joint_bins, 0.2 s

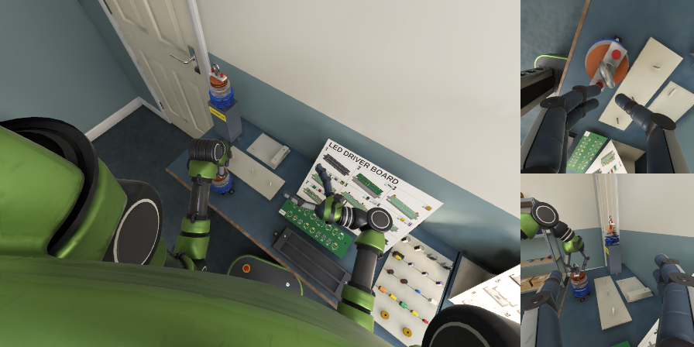R joints 4 -16 110 91 -102 4, 417 -13 298, 53 85 0, 85 -53 0, 126, tips 0 -75 146, 12 74 147, -12 74 147. L joints 13 -12 124 6 -73 170, 433 291 175, -1 1 -100, 100 6 -1, 21, tips 0 20 145, 12 -17 145, -12 -19 147. Torso joints 739. Camera 90 21 926, 43 15 -89, 33 -94 0

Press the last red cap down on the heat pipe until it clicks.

128 128 128 128 128 128 255 128 128 128 128 128 128 128 128 128 127 129 133 127 122 130 92 128 139 129 128 115 128 128 117 128 128
